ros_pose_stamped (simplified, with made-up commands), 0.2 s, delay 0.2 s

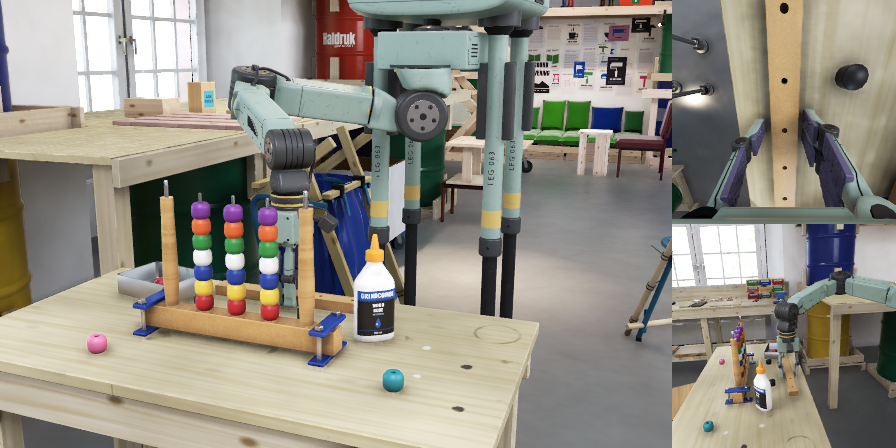R 685 -72 20, 0 0 -100, 100 3 0, 46. Camera 1731 499 414, -88 -41 -23, -42 91 0
pose: {position: {x: 0.6854, y: -0.0717, z: 0.0202}, orientation: {x: -0.695, y: -0.719, z: 0.003, w: 0.001}}
gripper: {position: 0.0462}

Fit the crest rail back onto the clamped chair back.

pose: {position: {x: 0.6856, y: -0.0715, z: 0.0203}, orientation: {x: -0.695, y: -0.719, z: 0.003, w: 0.001}}
gripper: {position: 0.0000}
